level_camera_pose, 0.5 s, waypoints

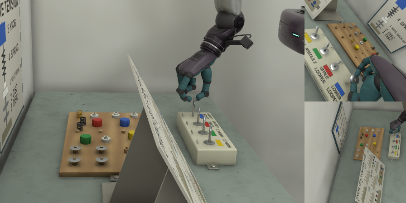R 126 355 1127, 0 100 0, -85 0 -53, 9, tips 17 30 107, 18 62 108, 6 45 63, -10 43 56, -22 42 51. Base. Camera 423, 2 30 95, 100 -5 0
R532589532500600500415500447009t500500500i500500500m500500500r500500500l500500500 B500500500

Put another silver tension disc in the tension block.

R531592532500600500415500447000t500504497i500494498m500499501r500499501
